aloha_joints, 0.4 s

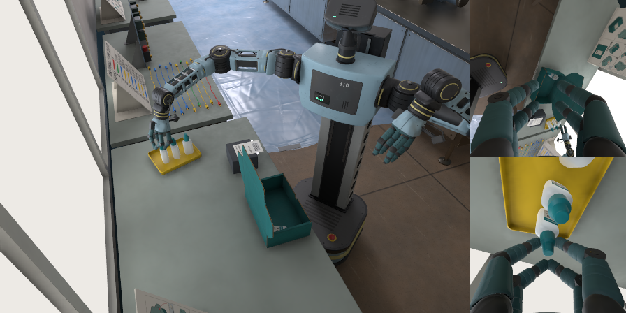R joints 101 70 -112 64 -81 61 89, 559 -560 885, 34 -4 -94, 12 99 0, 17, tips 18 -16 129, 19 17 130, -19 5 126, -19 -5 126. L joints 91 77 -47 117 -73 100 31, 417 281 1147, 40 -27 -88, 87 -19 46, 26, tips 19 21 131, 19 -21 131, -19 -21 131, -19 20 131. Torso joints 636. Base. Camera 1206 387 1820, -56 -47 -68, -59 80 -6
[1.581, 1.344, -0.817, 2.047, -1.281, 1.738, 0.534, 0.23, 0.019, 0.021, 0.131, 0.019, -0.021, 0.131, -0.019, -0.021, 0.131, -0.019, 0.020, 0.131, 1.767, 1.226, -1.961, 1.124, -1.416, 1.063, 1.559, 0.15, 0.018, -0.016, 0.129, 0.019, 0.017, 0.130, -0.019, 0.005, 0.126, -0.019, -0.005, 0.126, 0.636, 0.000, 0.000, 0.000]

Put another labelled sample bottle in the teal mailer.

[1.581, 1.345, -0.817, 2.048, -1.280, 1.738, 0.534, 0.23, 0.019, 0.021, 0.131, 0.019, -0.021, 0.131, -0.019, -0.021, 0.132, -0.019, 0.021, 0.131, 1.809, 1.233, -1.946, 1.133, -1.433, 1.116, 1.565, 0.02, 0.018, 0.012, 0.113, 0.019, -0.026, 0.098, -0.019, -0.026, 0.102, -0.019, 0.026, 0.102, 0.636, 0.000, 0.000, 0.000]
